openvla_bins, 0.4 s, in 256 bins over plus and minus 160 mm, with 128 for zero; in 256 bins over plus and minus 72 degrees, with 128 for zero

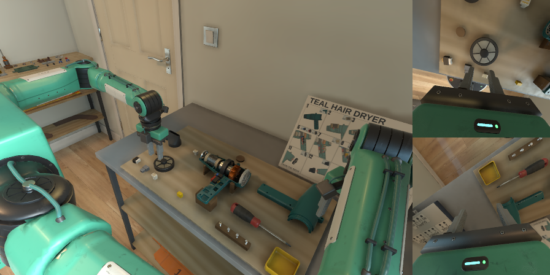R 284 188 502, -2 82 57, -51 -50 70, 72. L -188 61 869, -1 82 57, 84 32 -44, 35. Base. Camera 651, 2 -81 -58

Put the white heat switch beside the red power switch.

128 128 128 128 128 128 166 68 126 160 128 124 126 80 128 128 128
